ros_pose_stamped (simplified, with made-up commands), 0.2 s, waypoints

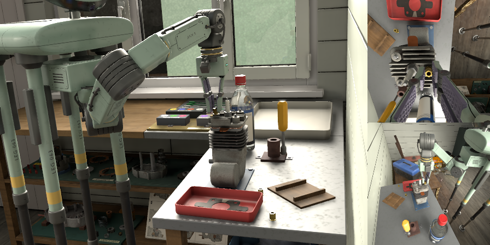R 511 199 234, 0 0 -100, -93 -37 0, 13. Base. Camera 1313 -813 536, -65 71 -26, 75 66 -8
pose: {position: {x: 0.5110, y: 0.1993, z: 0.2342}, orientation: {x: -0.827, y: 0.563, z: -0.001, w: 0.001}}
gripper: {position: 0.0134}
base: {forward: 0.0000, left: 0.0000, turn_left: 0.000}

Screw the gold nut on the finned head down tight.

pose: {position: {x: 0.5113, y: 0.1989, z: 0.2342}, orientation: {x: -0.854, y: 0.520, z: 0.000, w: 0.001}}
gripper: {position: 0.0000}
base: {forward: -0.0001, left: 0.0000, turn_left: 0.000}
